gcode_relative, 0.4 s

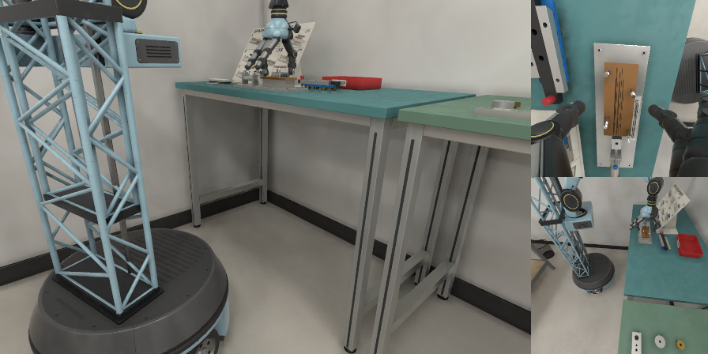R 590 -204 926, 0 -1 -100, -95 31 0, 108, tips 0 -71 176, 30 125 157, 0 60 178, -30 123 158. Base. Camera -510 -825 951, 80 49 -35, 53 -85 1

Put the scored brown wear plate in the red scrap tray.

G91 G1 X0.3 Y0.1 Z-16.2 A0.0 B0.0 C0.0 S82.9
M100 (thumb) 0.0 9.8 0.2
M100 (middle) 0.0 -6.9 -0.4
